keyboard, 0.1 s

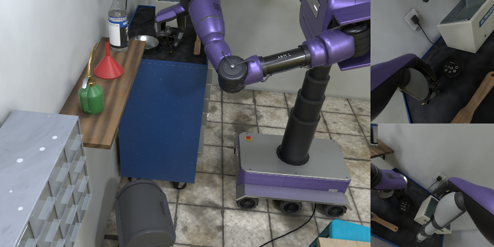R 46 632 1953, 0 100 0, -100 0 7, 168, tips 26 -19 216, 37 182 218, 7 183 219, -22 184 213, -49 181 180. L -23 871 1753, 0 100 0, 91 0 -41, 27, tips 26 -55 218, 41 -109 220, 11 -108 220, -17 -70 116, -37 -69 104. Camera 1858, 4 63 78, 100 -6 0

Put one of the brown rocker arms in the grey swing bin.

L> x8 thumb 0 -2 0 index 0 2 0 middle 0 2 0
